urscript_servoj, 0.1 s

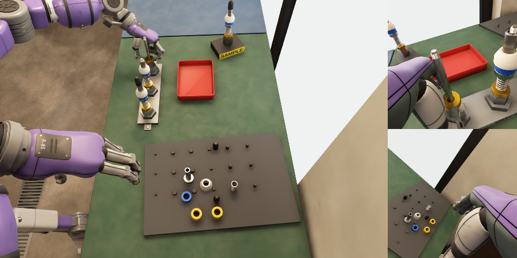R joints 134 30 -66 118 -97 110 -97, 418 -46 381, 0 0 -100, 100 0 0, 96, tips 15 -12 123, 21 106 124, 4 106 125, -13 107 122. L joints 89 74 -77 56 133 -57 -40, 507 497 68, -7 -37 -93, -98 19 0, 15, tips 17 -25 106, 17 -67 108, 6 -44 66, -10 -42 59. Torso joints 442. Base. Camera 558 -250 806, 6 51 -86, 98 -18 -4
servoj([2.3460, 0.5302, -1.1432, 2.0637, -1.6851, 1.9259, -1.6847]) # right
rq_move(0) # right
set_thumb([0.015, -0.012, 0.123]) # right
set_index([0.021, 0.106, 0.124]) # right
set_middle([0.004, 0.106, 0.125]) # right
set_ring([-0.013, 0.107, 0.122]) # right
servoj([1.5504, 1.2918, -1.3468, 0.9808, 2.3141, -0.9988, -0.6952]) # left
rq_move(214) # left
set_thumb([0.017, -0.025, 0.106]) # left
set_index([0.017, -0.067, 0.108]) # left
set_middle([0.006, -0.044, 0.066]) # left
set_ring([-0.010, -0.042, 0.059]) # left
set_torso([0.442])
set_base([0.000, 0.000, 0.0000])

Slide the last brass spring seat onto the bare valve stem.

servoj([1.5042, 1.2688, -1.3385, 0.9504, 2.3415, -0.9750, -0.7379]) # left
rq_move(225) # left
set_thumb([0.017, -0.026, 0.106]) # left
set_index([0.018, -0.063, 0.106]) # left
set_middle([0.006, -0.044, 0.067]) # left
set_ring([-0.010, -0.042, 0.060]) # left
